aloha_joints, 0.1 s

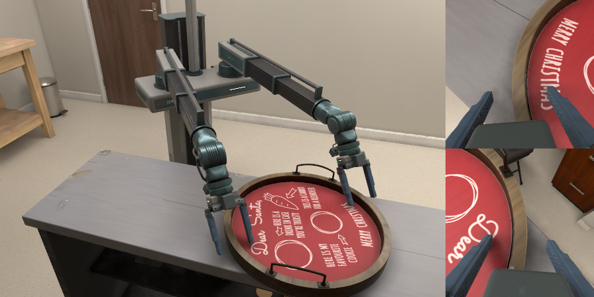R joints 11 221 233 7 -56 -12, 1026 -340 868, 57 -2 -82, -3 -100 0, 80. L joints -5 223 232 -2 -55 3, 1040 94 869, 57 -2 -82, -4 -100 -1, 80. Torso joints 576. Camera 1576 -649 1542, -76 38 -52, 45 89 -1
[-0.083, 0.223, 0.232, -0.034, -0.960, 0.049, 1.00, 0.196, 0.221, 0.233, 0.115, -0.971, -0.206, 1.00, 0.576]

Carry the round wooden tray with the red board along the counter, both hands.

[-0.083, 0.224, 0.234, -0.034, -0.962, 0.049, 0.50, 0.195, 0.222, 0.234, 0.114, -0.967, -0.206, 0.50, 0.576]
